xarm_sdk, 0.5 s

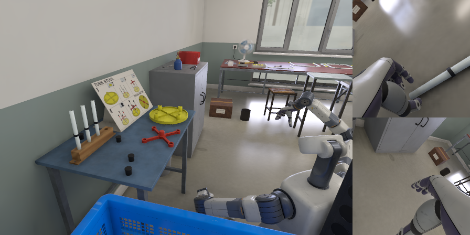R 544 -307 696, 0 0 -100, 100 0 0, 96, tips 15 -12 123, 21 106 124, 4 106 125, -13 107 122, -28 104 102. L 600 176 38, 0 0 -100, -65 76 0, 21, tips 15 -21 124, 15 -72 125, 6 -43 74, -10 -40 66, -21 -39 60. Base. Camera -380 800 1273, 86 -31 -41, -33 -94 1
right.set_servo_cartesian([543.9, -306.9, 696.4, 180.0, 0.0, 90.0])
right.set_gripper_position(850)
right.move_thumb(14.9, -12.0, 123.1)
right.move_index(21.1, 105.7, 124.2)
right.move_middle(4.0, 106.3, 125.3)
right.move_ring(-12.5, 106.7, 121.6)
right.move_little(-28.1, 104.4, 102.2)
left.set_servo_cartesian([600.3, 175.8, 37.7, 180.0, -0.3, -139.6])
left.set_gripper_position(188)
left.move_thumb(15.2, -21.4, 124.3)
left.move_index(15.3, -72.1, 125.5)
left.move_middle(6.4, -43.4, 74.4)
left.move_ring(-9.7, -39.9, 66.3)
left.move_little(-21.4, -38.8, 59.8)
base.move(0.0, 0.0, 0.0)

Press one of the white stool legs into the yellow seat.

right.set_servo_cartesian([544.1, -306.8, 696.2, 180.0, 0.0, 90.0])
left.set_servo_cartesian([599.8, 176.5, 16.4, 180.0, -0.3, -139.5])
left.set_gripper_position(88)
left.move_thumb(15.3, -29.0, 124.3)
left.move_index(15.4, -62.7, 125.5)
left.move_middle(6.4, -43.3, 74.7)
left.move_ring(-10.5, -39.9, 66.3)
left.move_little(-21.2, -38.7, 60.2)
base.move(0.1, 0.2, 0.0)
